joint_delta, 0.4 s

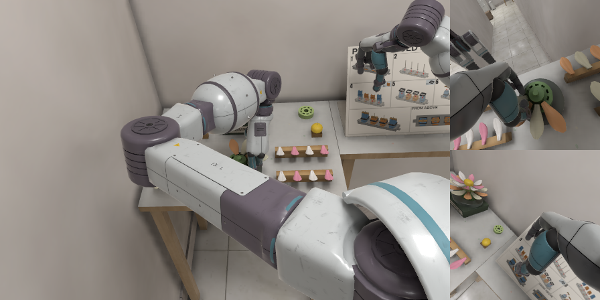R joints 61 37 -35 119 35 -101 45, 681 -164 249, 0 0 -100, 100 0 0, 46, tips 22 12 153, 22 103 155, 8 54 93. L joints 97 38 -100 90 -85 100 45, 646 226 63, 20 11 -97, 96 -20 17, 5, tips 24 -40 133, 27 -75 135, 9 -56 79. Torso joints 526. Base. Camera -100 410 928, 68 -10 -72, -25 -96 -11

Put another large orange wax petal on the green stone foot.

R500500500500500500500499t500500500i500500500m500500500 L501501501501501501501501t500501500i500498500m500501512 B500500500
